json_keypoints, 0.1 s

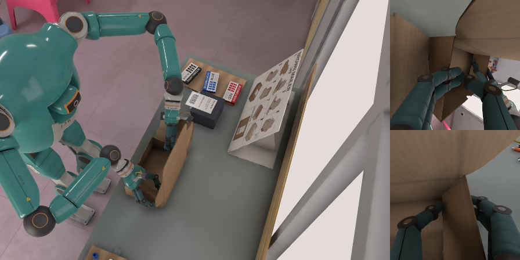R 557 -148 37, 73 -8 -68, -8 -100 3, 42, tips 0 -29 145, 12 29 146, -12 29 147. L 529 42 72, 22 -74 -64, 12 -63 77, 0, tips 0 11 143, 12 3 141, -12 3 142. Base. Camera 813 -632 1358, -14 52 -84, 93 36 6
{"right": {"points": [469.4, -138.6, 117.5, 559.9, -117.4, 35.5, 555.1, -178.7, 37.5], "thumb": [0.0, -29.5, 145.1], "index": [11.5, 29.0, 146.5], "middle": [-11.5, 29.5, 146.8]}, "left": {"points": [503.0, 130.1, 148.8, 530.5, 35.5, 79.5, 528.2, 48.2, 64.2], "thumb": [0.0, 11.0, 143.4], "index": [11.5, 3.2, 141.1], "middle": [-11.5, 3.5, 141.5]}, "base": [0.0, 0.0, 0.000]}

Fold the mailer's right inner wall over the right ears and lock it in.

{"right": {"points": [472.2, -138.9, 112.8, 562.0, -124.4, 30.4, 557.5, -175.8, 32.6], "thumb": [0.0, -23.5, 144.1], "index": [11.5, 23.0, 145.5], "middle": [-11.5, 23.5, 145.8]}, "left": {"points": [503.2, 131.3, 134.9, 529.9, 36.4, 65.6, 527.2, 49.8, 49.4], "thumb": [0.0, 9.9, 142.9], "index": [11.5, -9.3, 146.6], "middle": [-11.5, -8.5, 145.9]}}
